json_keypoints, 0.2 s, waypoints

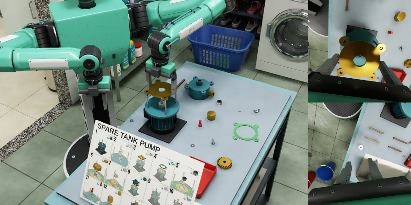R 539 -102 259, 0 0 -100, 38 93 0, 42. L 488 173 229, 0 1 -100, 80 60 0, 104. Base. Camera 1650 -279 1123, -74 27 -61, 37 93 -4
{"right": {"points": [538.8, -102.3, 379.2, 527.2, -130.9, 259.2, 550.5, -73.9, 259.1]}, "left": {"points": [489.0, 172.3, 348.6, 537.9, 210.3, 228.7, 439.0, 136.1, 228.6]}, "base": [0.0, 0.0, 0.000]}

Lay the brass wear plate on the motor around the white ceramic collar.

{"right": {"points": [538.8, -102.5, 379.1, 527.2, -131.1, 259.2, 550.5, -74.1, 259.1]}, "left": {"points": [489.3, 172.6, 345.8, 534.2, 207.7, 225.8, 443.0, 139.3, 225.8]}, "base": [-0.1, 0.0, 0.000]}
